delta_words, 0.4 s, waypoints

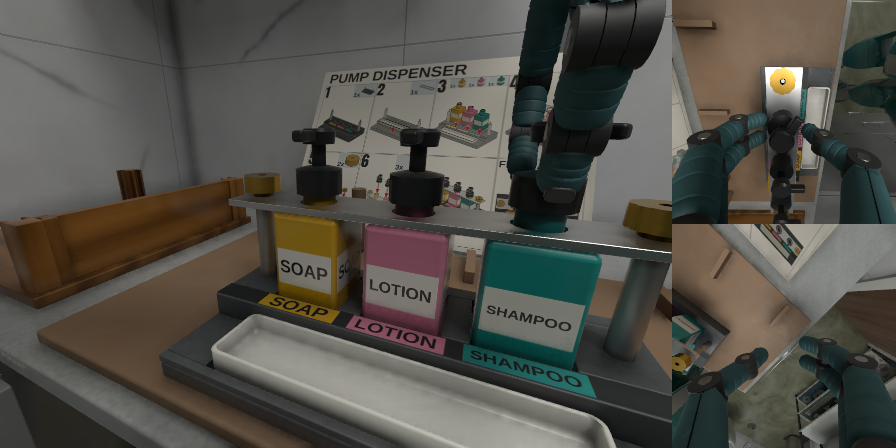R 310 -20 235, 0 100 1, 94 0 35, 33, tips 0 -26 145, 12 24 146, -12 24 147. L 111 15 160, 0 100 0, -45 0 -89, 37, tips 0 28 146, 12 -26 146, -12 -27 147. Base. Head 4 17. Camera 166, 0 30 95, 100 0 0

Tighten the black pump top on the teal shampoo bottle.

R right 0 close 1t500500500i500500500m500499500 L right 1 up 41 ccw 52 close 1t500500500i500501500m500500500 B500500500
